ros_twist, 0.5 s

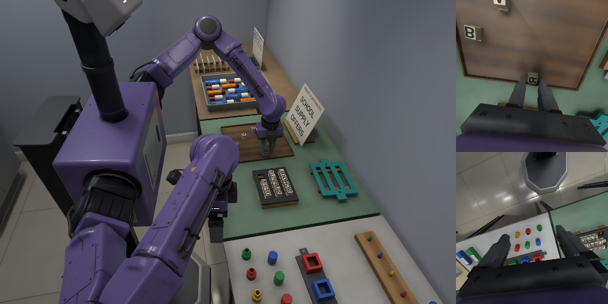R 298 -199 236, 0 0 -100, 0 100 0, 94. L 497 247 44, 0 0 -100, 99 12 0, 27. Base. Camera 307 -588 819, 3 73 -69, 100 -3 1

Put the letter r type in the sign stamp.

right_twist: {linear: {x: 0.000, y: 0.000, z: 0.000}, angular: {x: 0.00, y: 0.00, z: 0.00}}
right_gripper: {position: 0.094}
left_twist: {linear: {x: 0.001, y: 0.000, z: -0.017}, angular: {x: 0.00, y: 0.00, z: 0.00}}
left_gripper: {position: 0.013}
cmd_vel: {linear: {x: 0.000, y: 0.000}, angular: {z: 0.000}}
